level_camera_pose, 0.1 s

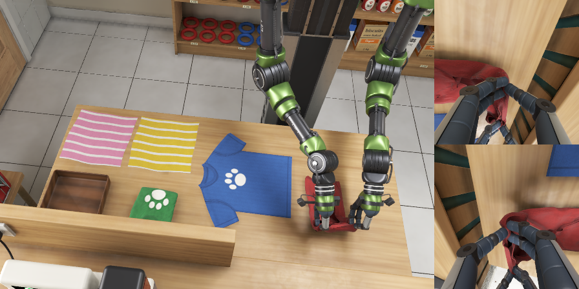R 396 1243 517, 13 96 -26, 1 26 96, 0, tips 0 -7 143, 12 9 146, -12 9 145. L 514 1241 519, -12 96 -27, 5 -27 -96, 0, tips 0 5 143, 12 -6 145, -12 -9 146. Base. Camera 1356, 3 83 56, 100 -4 0
R599811379513596474501526596000t500500500i500500500m500500500 L629810380488596473505473404000t500500500i500500500m500500500 B500500500

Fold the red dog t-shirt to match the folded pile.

R599813377513595470502530595000t500504498i500496499m500497499 L628813378489594469506470405000t500498499i500503499m500505498
